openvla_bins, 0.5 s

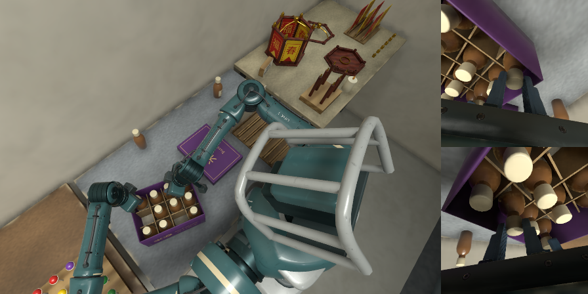R -193 147 886, -50 36 78, -10 88 -47, 26. L -305 188 860, 10 29 95, -81 -53 24, 26. Base. Camera 1008, 4 -47 -88

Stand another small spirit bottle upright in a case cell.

127 133 137 128 128 128 1 127 133 137 128 128 128 0 128 128 128
